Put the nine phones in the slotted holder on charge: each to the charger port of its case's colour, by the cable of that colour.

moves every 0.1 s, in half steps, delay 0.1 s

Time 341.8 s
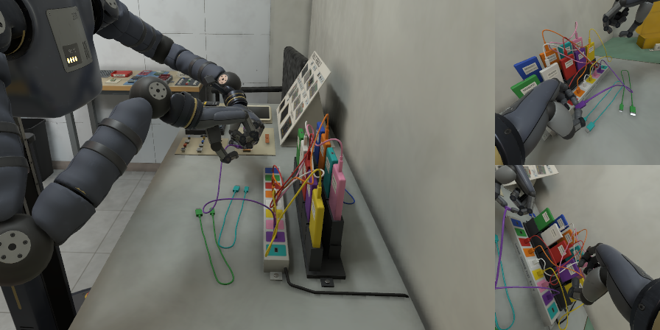C526 R499577432550587497570462561013t518527606i518567608m507544575r490540566l478539560e425580354 L496601482478579443424523560001t518465606i518442607m506455563r490457556l478458551e429555574

R474494567487468491500 L491488414441522513500
R467498566487468491500 L491488410441520511500
R463506552489472491500 L491490412448518511500
R460512538492478492500 L492490420460514508500
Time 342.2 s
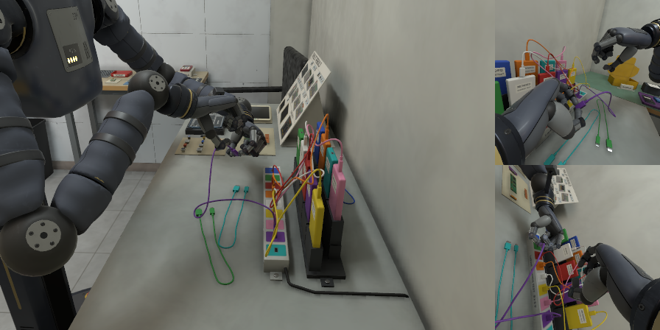C526 R493577445556583501551464578013t518527606i518567608m507544575r490540566l478539559e430579357 L494598463462547421430541558001t518465606i518442607m506455563r490457556l478458550e431574557

R469514528494486496500 L493492438474510505500
R485512521496490498500 L496494456484506505500
R497508512 L499496476492504502500
hold
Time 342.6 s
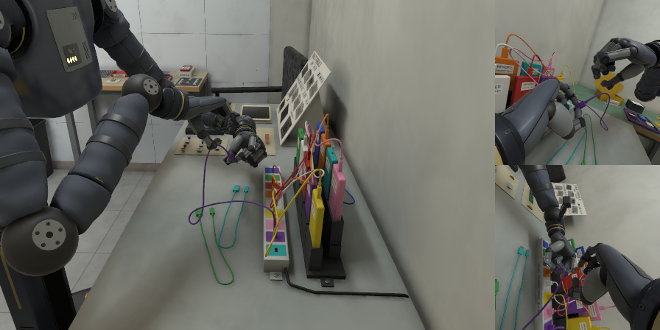C526 R489579450558581503544466583013t518527606i518567608m507544575r490540566l478539560e430580358 L493596452456534417432547556001t518465606i518442607m506455563r490457556l478458550e433580547

hold
hold
hold
R500500500
R500502500t500504500i500496500
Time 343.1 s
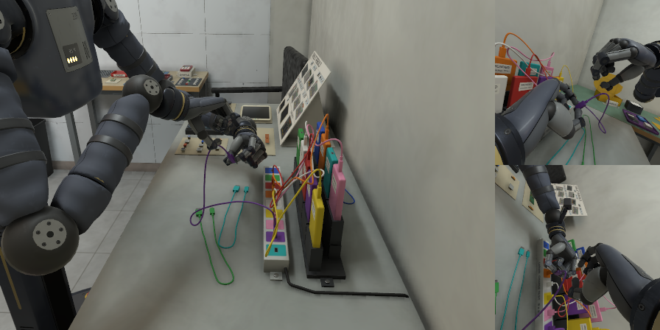C526 R489579450558582503544466583013t518527606i518567608m507544575r490540566l478539560e430580358 L493596452456534417432547556001t518465606i518442607m506455563r490457556l478458550e433580547

R506514504500496502500t500505500i500495500
R512528507500494502500i501495500
R515538511500494504500i500497500
R509544514500494504500t500498500i500499500
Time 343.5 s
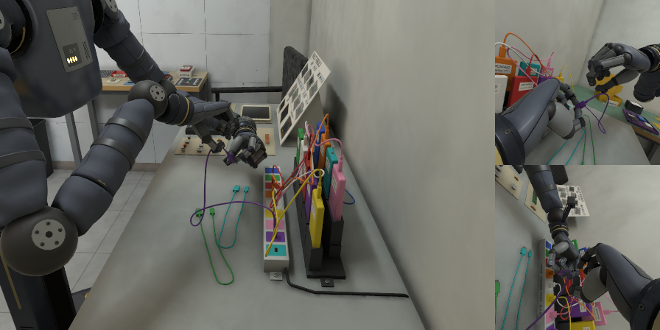C526 R491585452556583504542467584006t518532606i518562608m507544575r490540566l478539559e429580358 L493596452456534417432547556001t518465606i518442607m506455563r490457556l478458550e433580547

R505538514t500502498i501495498m500500498r500500499l501501499
R501526510t500501500i500499500m499500500r500501500l501500500
R498512506t500504498i500496498m500500499r500500499
Rt500500501i499502501m500500501r500500501
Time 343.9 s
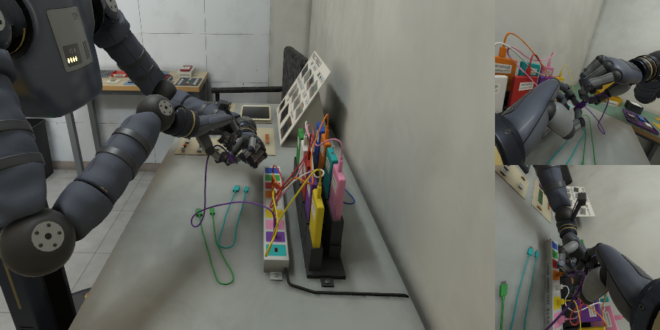C526 R491590454555583505541467585003t518533606i518559607m506544574r490540566l479539559e428581359 L492596452456534417432547556001t518465606i518442607m506455563r490457556l478458550e433580547

hold
hold
Ri500501500
hold
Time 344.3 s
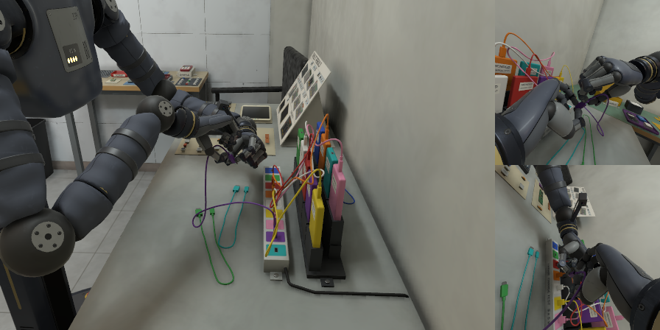C526 R491591454555583505541467585004t518533606i518561608m506544574r490540566l479539560e428581359 L493596452456534417432547556001t518465606i518442607m506455563r490457556l478458550e433580547

hold
hold
hold
Rt500503500i500497500
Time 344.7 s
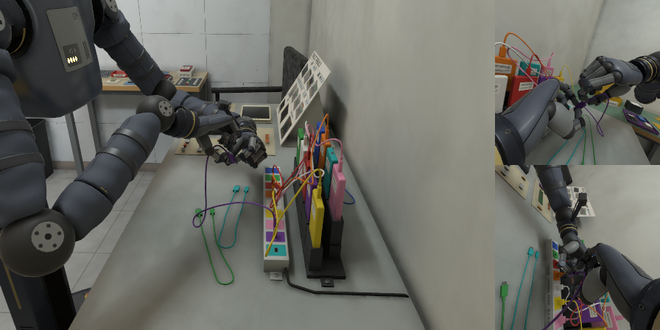C526 R491590454556583505541467585004t518533606i518561608m506544574r490540566l479539560e428581359 L493596452456534417432547556001t518465606i518442607m506455563r490457556l478458550e433580547

R502502500t500505500i500495500
hold
Ri501495500
Rt500496500i501495500
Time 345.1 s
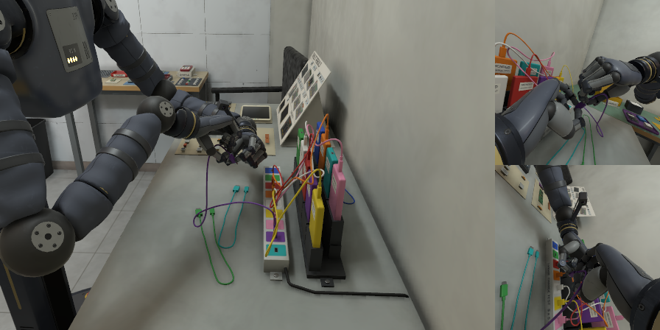C526 R492591454556583505541467585000t518537607i519556608m506544574r490540566l479539560e428581359 L493596452456534417432547556001t518465606i518442607m506455563r490457556l478458550e433580547

Rt500497500i500499500
Rt501507495i501492495m500500498r500500498l500500499
Rt502518489i503485489m500500497r500500497l500500498
Rt503524484i505480484m500500497r500500497l501500497
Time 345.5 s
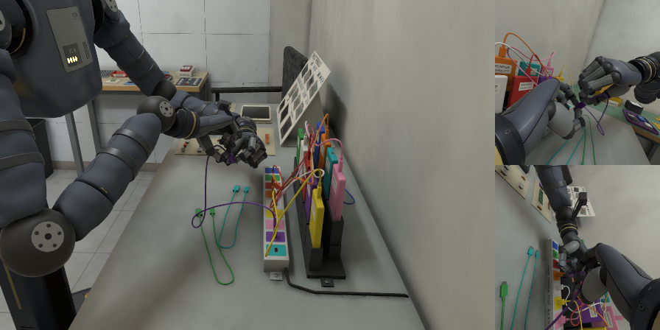C526 R492591454556583505541467585000t518537605i519553607m507544573r490540565l479539559e428581359 L492596452456534417432547556001t518465606i518442607m506455563r490457556l478458550e433580547

Ri505480484m500500497r500500497
Rt503523485i505479484m500500497r500500497l501500497
Rt503520487i504481486m500500497r500500497
Rt503516490i504484489m500500497r500500497l500500498
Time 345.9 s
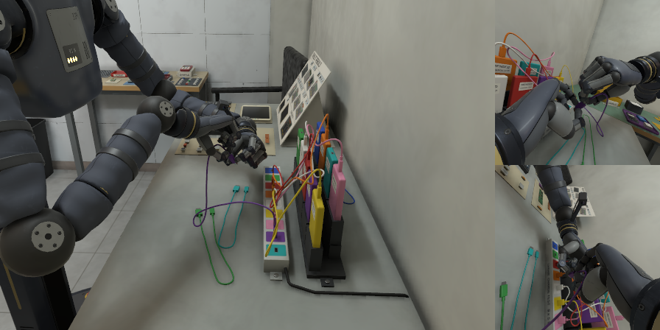C526 R492591454556583506541467585000t518538606i519554608m507544569r490540561l480539555e428581359 L492596452456534417432547556001t518465606i518442607m506455563r490457556l478458550e433580547

Rt502512493i503487492m500500497r500500497l500500498
Rt501511494i502488493m500500497l500500498
Rm500500497r500501497l500501498 Lt500483490i504516489
hold
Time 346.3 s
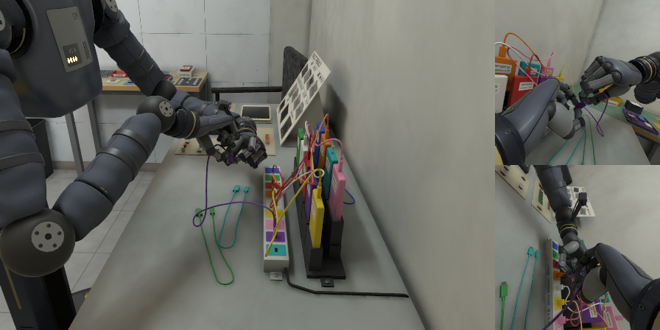C526 R492591454556583505541467585000t518538606i520553608m507544565r491540558l479539553e428581359 L492596452456534417432547556001t518465606i518442607m506455563r490457556l478458550e433580547

Rm500501498l500501499
Rt501512493i501487492m500501498r499501499l500501499
hold
Rt502513492i502486491r499502499l500501499
Rt502514492
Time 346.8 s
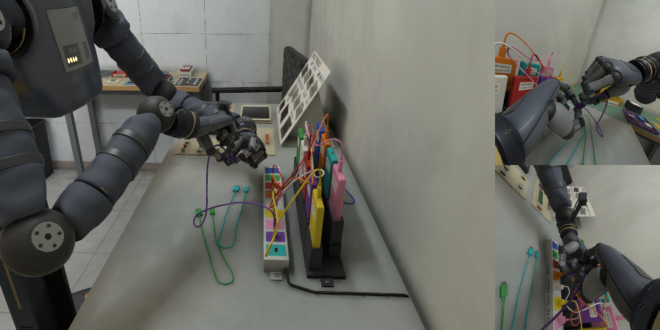C526 R491591454556583505541467585000t518538606i520553609m507545563r490541556l478541551e428581359 L493596452456534417432547556001t518465606i518442608m506455563r490457556l478458550e433580547

Ri502486490l500501500 Lt500490495i502510495
Ri503485490r500501500 Lt500499500i500501500
L500498502t500502500i500499500
L502498506t501503500i500497499
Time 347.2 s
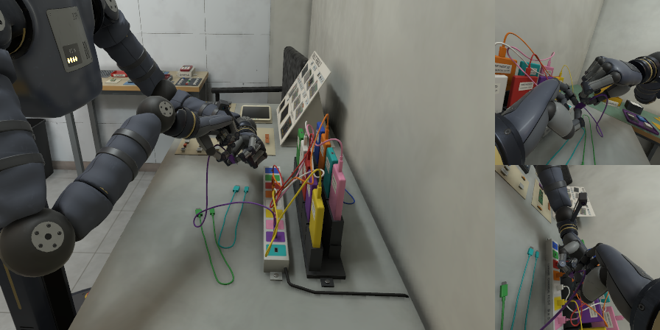C526 R492591454556583505541467585000t517538606i519553609m507545562r490543556l478542551e428581359 L493596452456534417432547556002t517465607i518442608m506455563r490457556l478458550e433580547

R508496494 L511498515t500504501i499496499
R521484483 L522498531t500507500i499493500m500501502r500501502l500501501e513488509
R536472468502504502500 L532496544t499513500i498486500m500501506r500502504l500501503e517484513
R552462457504514508500 L539494554t497517506i497480508r500503505l501502506e519484511
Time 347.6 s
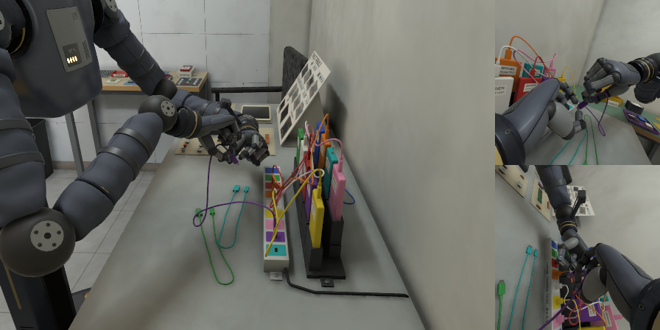C526 R494589451556583505541467585000t517538606i519553609m507545562r490543556l478542551e430579356 L496595457456534417432547556011t518471607i518435607m506456564r490457557l478459551e435578549

R560456453507528516500 L539490558506500496500t496519513i498483513m500500506r500501506l500501504e521478515
R560454455509540522500 L537488558515502485500m500500506e523468527
R556460459511548525500t502516490i503484489 L529484561529502476500t498506506i500495505r500499503l500500502
R556468463513552527500t502517490i503483488 L517482565538504468500t499502502r500500502
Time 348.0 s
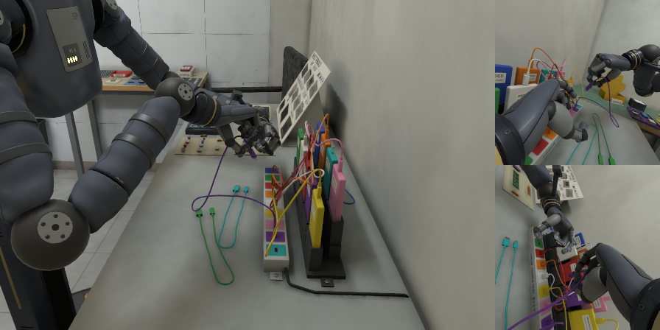C526 R506580441545589499563469571000t517538606i519553609m507545562r490543556l478542551e438576360 L504594469458544420435547560041t514492619i515415620m506456572r490459563l478460556e439571554

R558472467513554527500t503518489i504482487e549488550 L501480566544504464500t501501501r500500502
R560476469512554529500t503521486i504480484e553484551 L489480561548504461500t502501500i500499500l501500502
R565480471511552527500t504523484i505478482 L477480557548506459500r500501501
R569488474511552527500t505525482i506477480 L471480558548506459500
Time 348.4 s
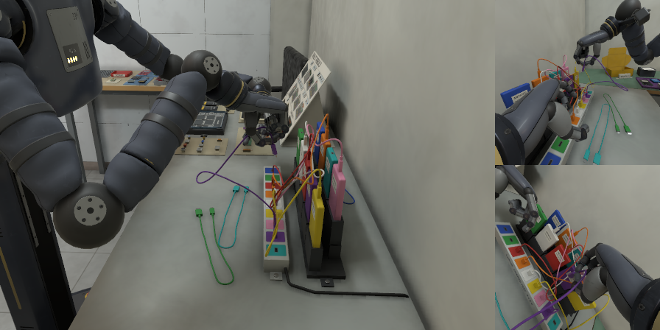C526 R518575434523597495590480538000t517538606i519553609m507545562r490543556l478542551e448574371 L504591484473576442449540576044t515493620i515413621m506456574r490459565l479460558e437558568

R571494476511550525500e552468545 L467482556544504464500l500501501
R569500478509542524500e553454523 L467484552538504470500
R561510481507532518500e544450502 L470488544529504476500
R547522486505520510500e526466495 L478490535519502483500
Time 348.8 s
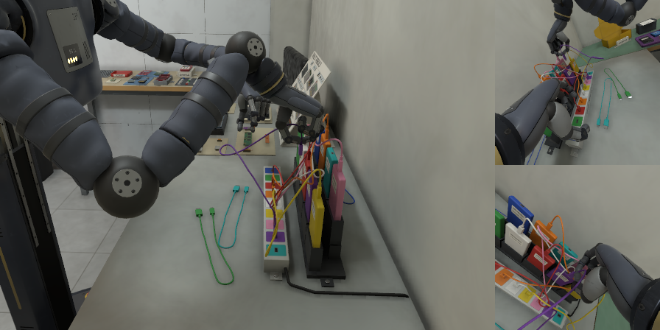C526 R532574429503600498600497505000t517538606i519553609m507545562r490543556l478542551e459565377 L498588496493595469460526588044t515493620i515413621m506456574r490460566l478461560e429545579

R530526490502510504500e508488498 L485494523512502491500
R512522495 L493496510
R504516500
R502512498 L500500500
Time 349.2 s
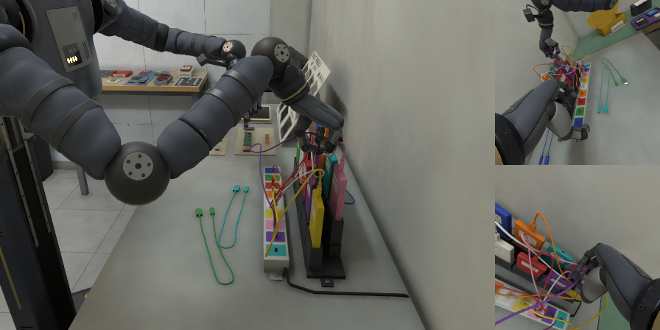C526 R537579428500600499600500498000t517538606i519553609m507545562r490543556l478542551e460564376 L496587501499597476463522590044t515493620i515413621m506456574r490460566l478461560e427541582

R500506498
hold
hold
hold
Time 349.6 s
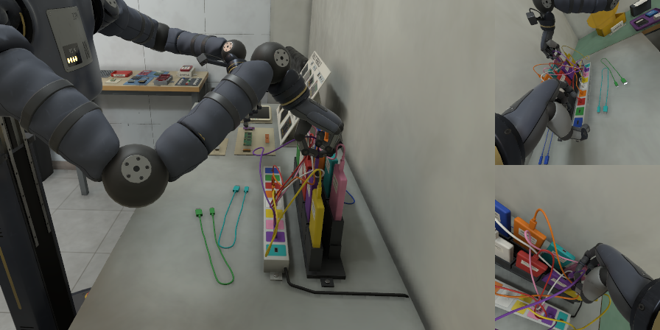C526 R537580428500600499600500498000t517538606i519553609m507545562r490543556l478542551e459564376 L496587501498597476463522590044t515493620i515413621m506456574r490460566l478461560e427541582

hold
hold
hold
hold
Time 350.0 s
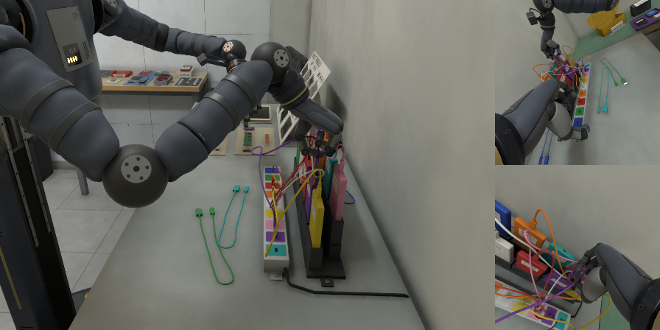C526 R537580428500600499600500498000t517538606i519553609m507545562r490543556l478542551e459564376 L496587501498597476463522590044t515493620i515413621m506456574r490460566l478461560e427541582

hold
hold
R494500498502504494500
R488498497503506490500
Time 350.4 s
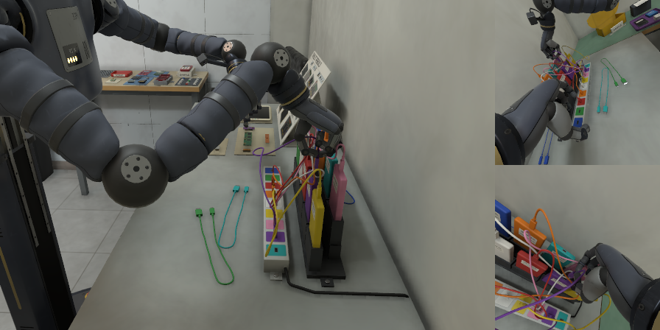C526 R537580428502600500600498497000t517538606i519553609m507545562r490543556l478542551e459565376 L496587501498597476463522590044t515493620i515413621m506456574r490460566l478461560e427541582

R486502497
R488504499
R492512502
R496516504
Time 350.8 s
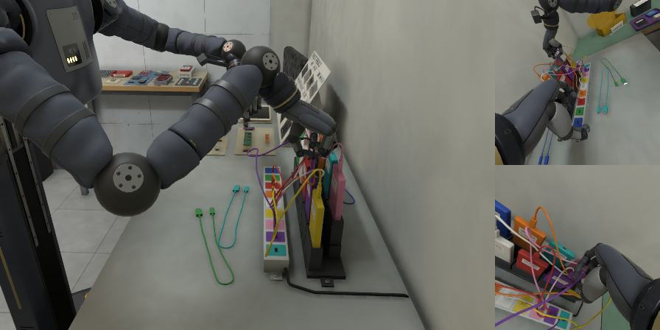C526 R535581427505600501600495495000t517538606i519553609m507545562r490543556l478542551e456567375 L496587501498597476463522590044t515493620i515413621m506456574r490460566l478461560e427541582

R500516504
R502512502
R504508502
R508504502
